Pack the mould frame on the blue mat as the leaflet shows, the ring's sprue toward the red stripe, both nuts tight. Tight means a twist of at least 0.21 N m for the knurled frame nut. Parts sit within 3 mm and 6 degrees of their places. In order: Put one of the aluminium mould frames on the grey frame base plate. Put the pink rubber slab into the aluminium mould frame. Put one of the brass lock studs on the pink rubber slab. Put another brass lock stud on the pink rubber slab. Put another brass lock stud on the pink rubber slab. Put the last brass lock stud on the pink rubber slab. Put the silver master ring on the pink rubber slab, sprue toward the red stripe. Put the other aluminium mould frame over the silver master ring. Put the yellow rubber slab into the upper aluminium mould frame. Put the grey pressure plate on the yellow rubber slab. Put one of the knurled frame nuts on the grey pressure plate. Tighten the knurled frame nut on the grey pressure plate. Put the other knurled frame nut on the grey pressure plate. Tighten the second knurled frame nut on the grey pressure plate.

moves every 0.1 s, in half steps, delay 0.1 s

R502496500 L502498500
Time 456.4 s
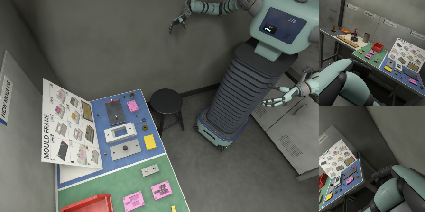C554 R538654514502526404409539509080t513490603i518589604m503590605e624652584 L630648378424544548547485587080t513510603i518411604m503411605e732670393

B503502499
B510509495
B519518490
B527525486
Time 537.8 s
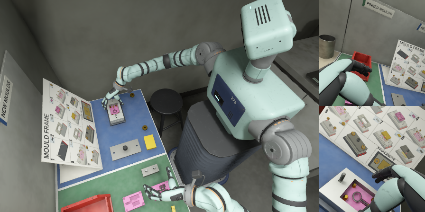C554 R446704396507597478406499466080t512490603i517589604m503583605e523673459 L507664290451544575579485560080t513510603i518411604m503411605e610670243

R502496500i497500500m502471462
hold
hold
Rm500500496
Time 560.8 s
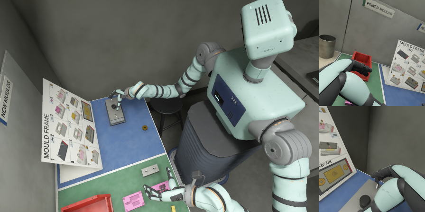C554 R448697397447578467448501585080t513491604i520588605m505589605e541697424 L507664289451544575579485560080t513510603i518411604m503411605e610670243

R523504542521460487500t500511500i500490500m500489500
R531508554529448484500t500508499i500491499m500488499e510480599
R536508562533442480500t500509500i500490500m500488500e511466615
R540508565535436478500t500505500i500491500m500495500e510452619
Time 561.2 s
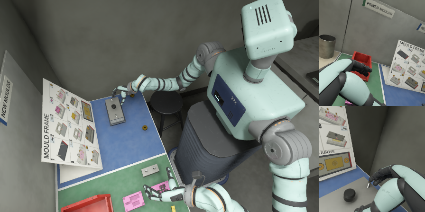C554 R453699405464587467426494567056t513506605i520574606m505575605e544695439 L507664289451544575579485560080t513510603i518411604m503411605e610670243

R542508565537434478500t500505500i500495500m500495500e513440615
R540510563535436478500t500499500i500500499m500499500
R538512557533442482500t500503500i500499500m500497500
R533514548529450488500t500501500
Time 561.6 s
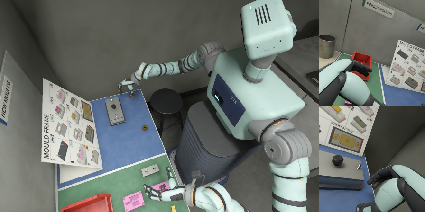C554 R462702420492598483403496523042t513511605i520566605m505567605e546683464 L507664290451544575579485560080t513510603i518411604m503411605e610670243

R524514534522462493500t500502500
R517512521514476497500t500507499i500496499m500496499
R509506511506488498500t500502500i500499500m500499500
Rt500500499
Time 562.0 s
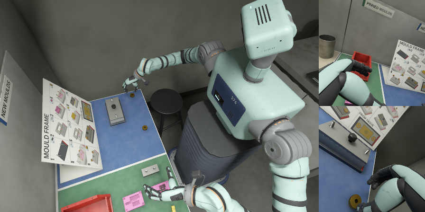C554 R468706428500600499400500493038t513514605i520565605m505565605e550674474 L507664290451544575579485560080t513510603i518411604m503411605e610670243

Rt500498500m500502500
hold
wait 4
R502496498
hold
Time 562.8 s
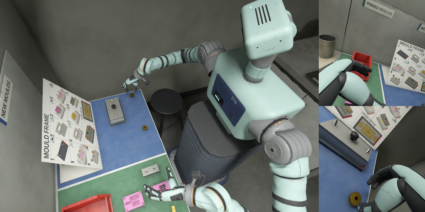C554 R468706428500600500400500491038t513514604i520565606m505565605e550674474 L507664290451544575579485560080t513510603i518411604m503411605e610670243

hold
R502500500
R502512500
R502526500
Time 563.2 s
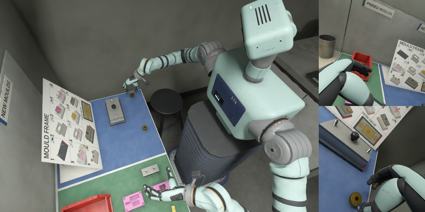C554 R468706428500600500400500491038t513514604i520565606m505565605e550674474 L507664290451544575579485560080t513510603i518411604m503411605e610670243

R502530500
R502530500
R502528500
R502524500t500503500i500497500m500498500
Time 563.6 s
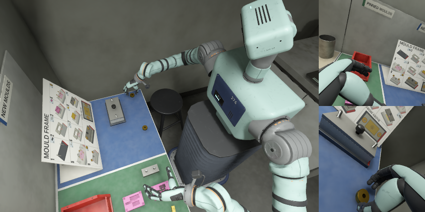C554 R468714428501600500400501491038t513514604i520565606m505565605e552676473 L507664290451544575579485560080t513510603i518411604m503411605e610670243

R502514500t500505500i500495500m500496500
R502506500t500505500i500495500
R502502500t500504500i500494500m500496500
Rt500504500i500494500m500496500
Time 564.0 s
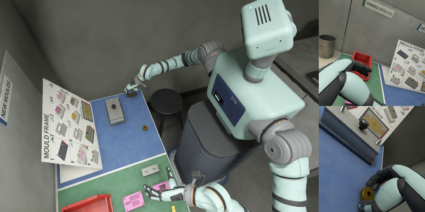C554 R468717428500600500400500491030t513518604i520560606m505562605e553678472 L507664290451544575579485560080t513510603i518411604m503411605e610670243

Rt500504500i500494500m500496500
Rt500504500i500494500m500496501
Rt500499500i500499499m500496500
Ri500500499m500495500
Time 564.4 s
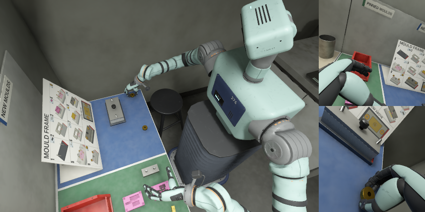C554 R468717428500600500400500491024t513520605i520555606m505558605e553678471 L507664290451544575579485560080t513510603i518411604m503411605e610670243

Rt500503499i500497499m500499499
Rt501508498i499494499m500499499
Rt501511498i499493499m500498499
Ri499494499
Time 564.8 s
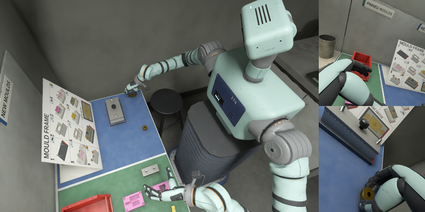C554 R468717428500600500400500491023t513520604i520554605m505556605e553678471 L507664290451544575579485560080t513510603i518411604m503411605e610670243

hold
hold
Rm500497499
R500494500i499493498
R500476496502498502500t501510498
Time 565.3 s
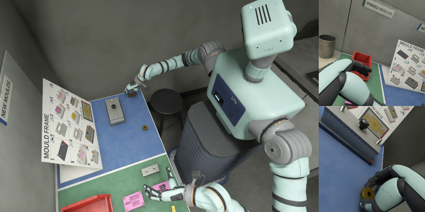C554 R468717428500600500400500491022t513520604i520555606m505556605e553678471 L507664290451544575579485560080t513510603i518411604m503411605e610670243

R497454486500490502500
R487440459500472500500
R476436432500454500500t501511498m500496499
R468446410500440500500t501512498i498492498
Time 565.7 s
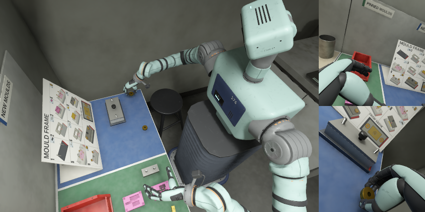C554 R467709424500600500402500481022t512521604i521554606m505556605e548675473 L507664290451544575579485560080t513510603i518411604m503411605e610670243

R462458397500432500500e408482466
R461472389498428500500e407492448
R461480387498428500500t502512497e406494434
R464478398498432500500e412490428
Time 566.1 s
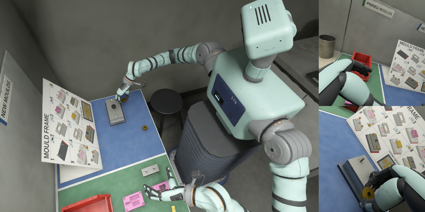C554 R459701402500600501423500437022t512521605i520554606m505556605e528670466 L507664290451544575579485560080t513510603i518411604m503411605e610670243

R470474410498442500500e426488429
R480490439498460502500
R490508467498478502500
R497508486
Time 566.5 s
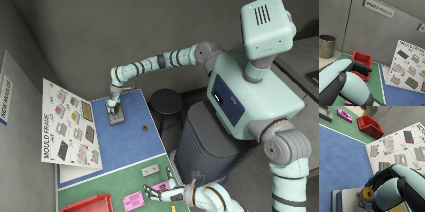C554 R452698383500600500456500410022t512521605i520555606m505556605e513668453 L507664289451544575579485560080t513510603i518411604m503411605e610670243

R502502498500498500500
R502498502
hold
hold
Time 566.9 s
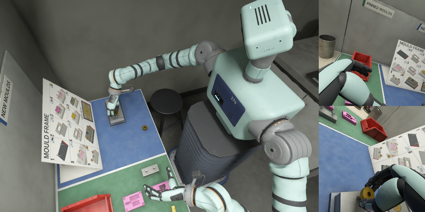C554 R451699382500600500459500409022t512521605i520555606m505556605e512669450 L507664290451544575579485560080t513510603i518411604m503411605e610670243

hold
R502498500
R504504500
R504506500
R502506500
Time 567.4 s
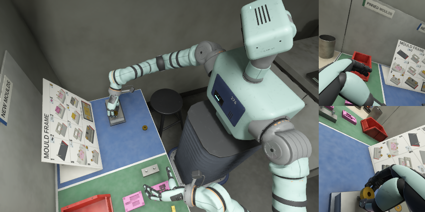C554 R451700381500600500459500409022t512521605i520555606m505556605e513669450 L507664290451544575579485560080t513510603i518411604m503411605e610670243

R500508500
R502508502
R502506502
R502506500
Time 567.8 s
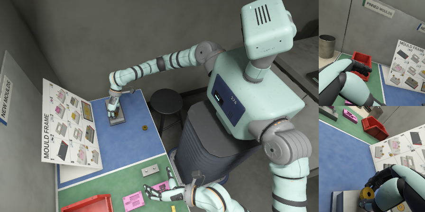C554 R451703381500600500459500409022t513521605i520554606m505556605e513670450 L507664290451544575579485560080t513510603i518411604m503411605e610670243

R502504500
hold
hold
hold
R500498500500532500500
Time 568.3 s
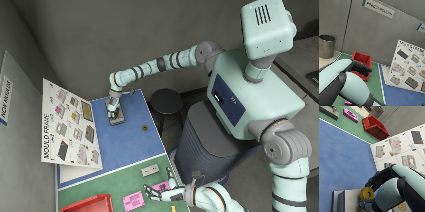C554 R451704381500600500459500409022t513521605i520554606m505556605e514671450 L507664290451544575579485560080t513510603i518411604m503411605e610670243

R502500502500566500500e520520503
R502500502500588500500
R502498500500602500500e520538469
R502498500502608502500
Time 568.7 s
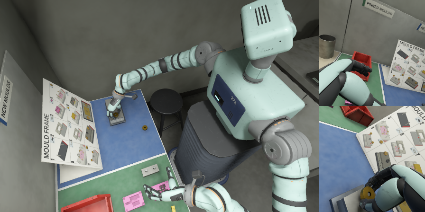C554 R451704381501600500425500433021t512521605i520554606m505556605e517674450 L507664290451544575579485560080t513510603i518411604m503411605e610670243

R502498500502610502500
R502498500500610500500
R502498500500610500500
R502498500502610500500
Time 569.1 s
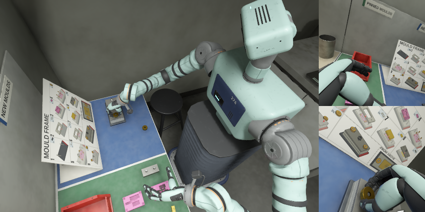C554 R451704382500600499401501510021t511521604i520554606m505556605e520684434 L507664290451544575579485560080t513510603i518411604m503411605e610670243

R502498500504608500500
R504498500504594500500
R504500500502570500500t503509498i499494498m500498499
R504500500502512500500t501503500i500498500m500499500
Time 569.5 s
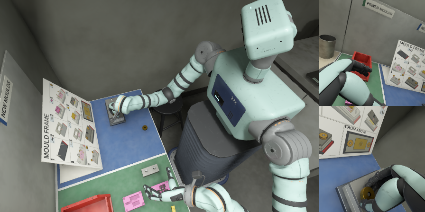C554 R451704382500600499437500578021t511521604i520554606m505556605e524687403 L507664289451544575579485560080t513510603i518411604m503411605e610670243

R504498502502454500500t500499500i500501500m500501500e494512562
R502498502500416500500t500498500
R502500502500396498500t499497500i499501500m500502500
R502500500500390498500t500497500i500502500m500502500e478472651
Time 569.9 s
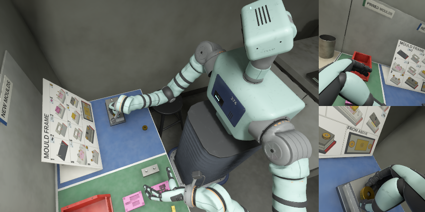C554 R451704382499600500422499563024t512520605i520556606m505557606e523689412 L507664289451544575579485560080t513510603i518411604m503411605e610670243

R504498500500388498500t500494500i500506500m500505500
R504498502500388498500t501496500i500507499
R502498502498388498500t501499500i500505499
R502496504498388498500
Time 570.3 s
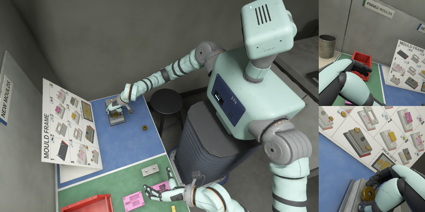C554 R451704381499600501401500484033t512515605i520561606m505561605e519680441 L507664289451544575579485560080t513510603i518411604m503411605e611670244

R502496504498388498500e479452545
R500496502498390498500
R498494502498390500500i500499500
R498492500496388500500e456474463
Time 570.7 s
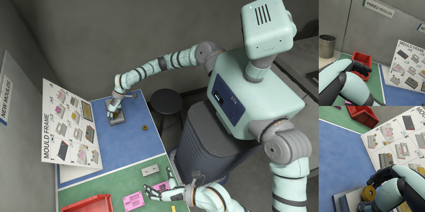C554 R452705382500600502446502416034t512516605i520563605m505563605e514670452 L507664290451544575579485560080t513510603i518411604m503411605e610670243

R500494500496388498500e450476443
R500494500498390500500
R500494500500390500500t500503500i500498500m500497500
R502494498500390500500t500506500i500495500m500495500
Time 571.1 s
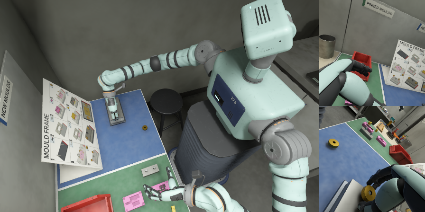C554 R451705382500600500527500404034t512516605i520562605m505563605e504664442 L507664290451544575579485560080t513510603i518411604m503411605e610670243

R502494498500392500500m500495500
R502494500500406500500t500505500i500495500m500495500
R502494500502430500500t500505500i500495500m500495500
R502494500502488500500t500501500i500499500m500499500
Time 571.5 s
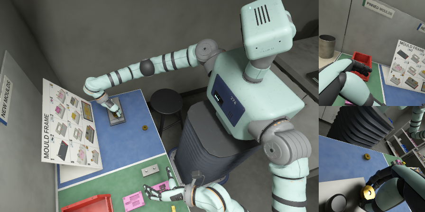C554 R451705382500600499587499451024t513521605i520558605m505558606e494654422 L507664289451544575579485560080t513510603i518411604m503411605e610670243

R502496502502546500500t500505499i499499500m500498499
R504498504502582502500t500509497i499497499m500497498
R502498502500602502500t501512497i499495499m500495498
R502496502498610500500
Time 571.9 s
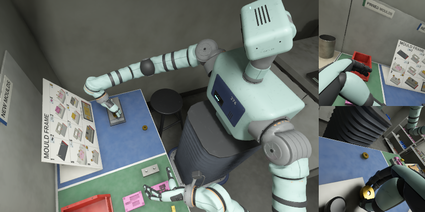C554 R451704382500600501574500433022t512521605i520557606m505556605e496657428 L507664289451544575579485560080t513510603i518411604m503411605e611670243

R504496502498610500500t503512497i499494498m500495498e557544582
R504496500500610500500
R504496500500612500500
R504496500498610502500m500495499e547524545
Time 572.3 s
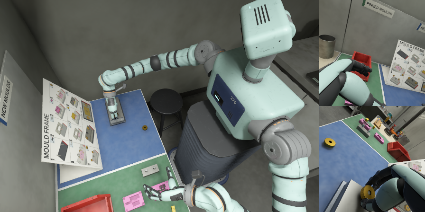C554 R451705382500600501501501400020t511522604i520556605m505555605e507665447 L507664290451544575579485560080t513510603i518411604m503411605e611670243

R504496500498610502500
R504496498498610502500e528532500
R502496498500610502500
R502496498500610502500t505510498
